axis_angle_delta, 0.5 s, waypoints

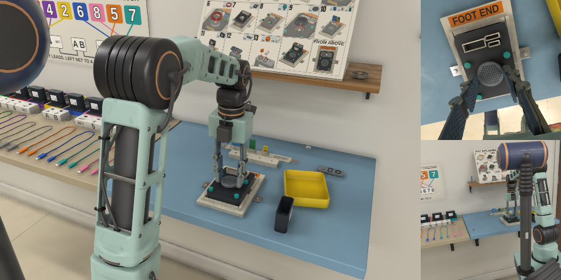R 458 120 65, 1 1 -100, 24 -97 -1, 46. Base. Camera -148 -317 578, 68 56 -48, 63 -77 -1

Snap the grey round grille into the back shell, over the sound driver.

position: 0.0 0.0 -0.6; rotation: -0.50 0.55 0.66 0.2; gripper: 3.3
base: 0.0 0.0 0.0
